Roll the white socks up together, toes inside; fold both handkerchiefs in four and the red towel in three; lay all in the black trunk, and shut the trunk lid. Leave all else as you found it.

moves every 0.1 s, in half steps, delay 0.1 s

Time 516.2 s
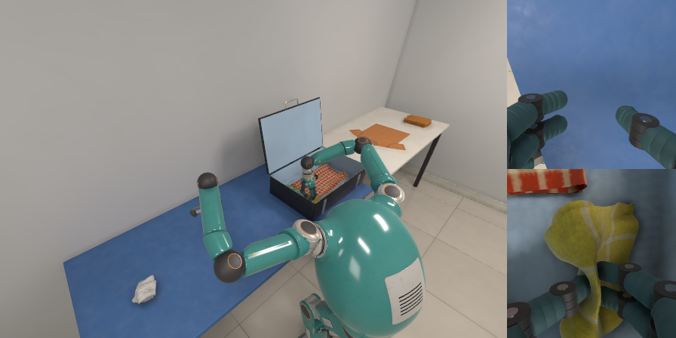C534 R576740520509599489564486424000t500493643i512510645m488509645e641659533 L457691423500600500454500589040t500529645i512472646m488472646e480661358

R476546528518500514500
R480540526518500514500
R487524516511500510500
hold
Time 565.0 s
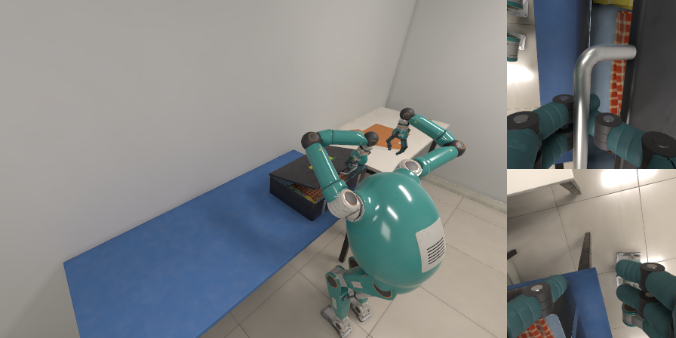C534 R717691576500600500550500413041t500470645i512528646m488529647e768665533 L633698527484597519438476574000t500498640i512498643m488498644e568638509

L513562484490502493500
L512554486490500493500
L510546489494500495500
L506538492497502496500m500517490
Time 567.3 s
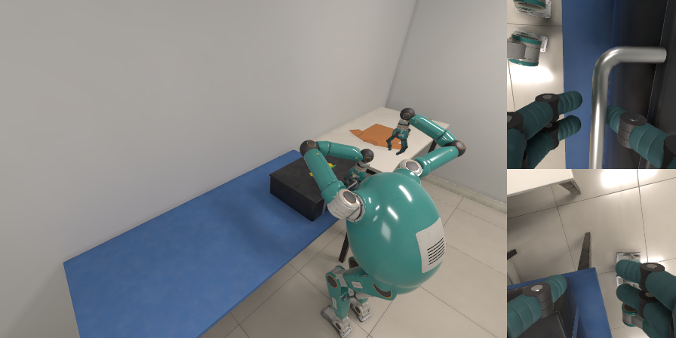C534 R717691576500600500550500413041t500470645i512528646m488529647e768665533 L637720522491599511437486576018t500519645i512484647m488483647e569653516

L498450504496500495500e490474484
L493446510491500491500
L488444514484500487500
L484438519476500481500
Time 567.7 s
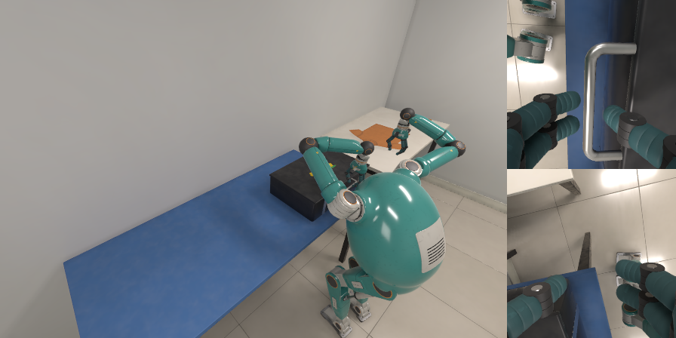C534 R717691576500600500550500413041t500470645i512528646m488529647e768665533 L636708523496600506436493577018t500518645i512483647m488483647e564648512

L481436519474500477500t500503500i500497500m500497500
L473432508476500481500t500511500i500489500m500489500
L464428495481500485500m500490500
L454426476489500492500
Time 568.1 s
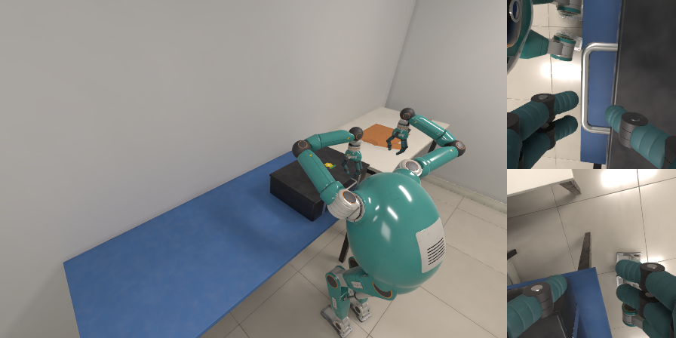C534 R717691576500600500550500413041t500470645i512528646m488529647e768665533 L632694525510599488437516576031t500525646i512477647m488477647e555650509

L447428463495500497500
L464450470
hold
L500498500
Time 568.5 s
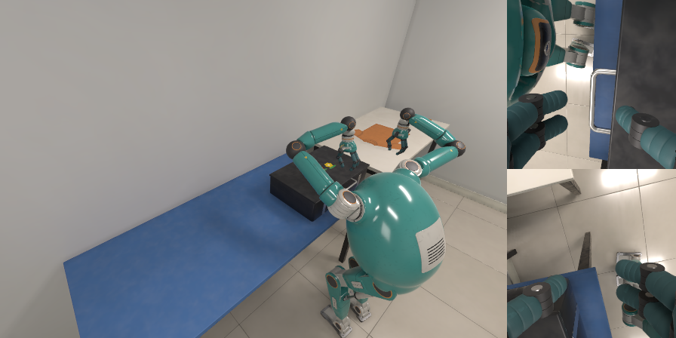C534 R717691576500600500550500413041t500470645i512528646m488529647e768665533 L623682519513598484437520575040t500529645i512472647m488472647e549646503

hold
hold
hold
hold
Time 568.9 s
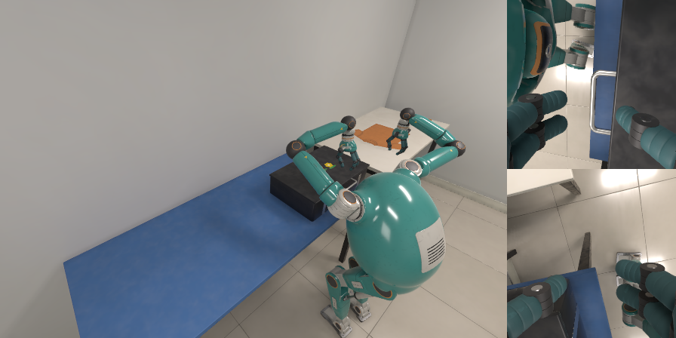C534 R717691576500600500550500413041t500470645i512528646m488529647e768665533 L623681519513598484437520575040t500529645i512472647m488472647e549646503

hold
hold
hold
hold
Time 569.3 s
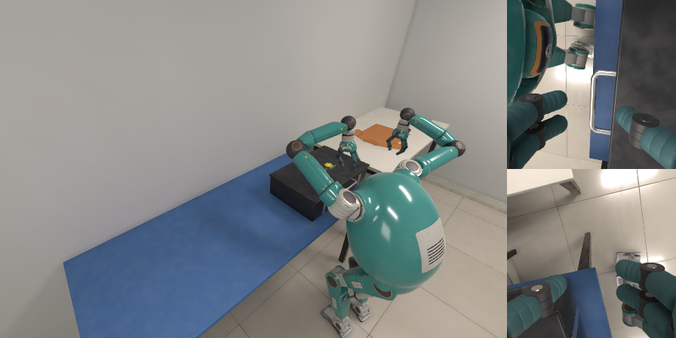C534 R717691576500600500550500413041t500470645i512528646m488529647e768665533 L623681519513598484437520575040t500529645i512472647m488472647e550646503

hold
hold
hold
hold
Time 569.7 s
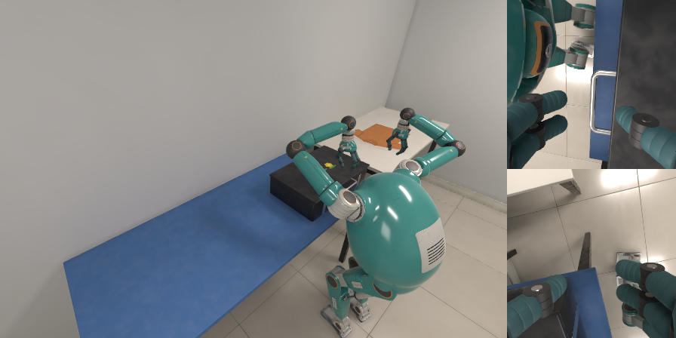C534 R717691576500600500550500413041t500470645i512528646m488529647e768665533 L623681519513598484437520575040t500529645i512472647m488472647e550646503

done
